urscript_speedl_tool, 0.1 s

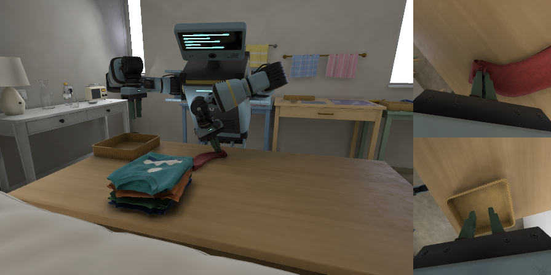R -306 180 1001, -1 100 0, -39 0 -92, 28. L 48 324 956, 37 92 10, -89 38 -24, 4. Base. Camera 354, 0 27 96, 100 0 0

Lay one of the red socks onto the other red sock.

speedl(in_tool([0.000, 0.000, 0.000, 0.00, 0.00, 0.00]), a=5) # right
rq_move(189) # right
speedl(in_tool([0.005, 0.018, 0.002, -0.36, -0.01, 0.01]), a=5) # left
rq_move(212) # left
set_base([0.000, 0.000, 0.00])
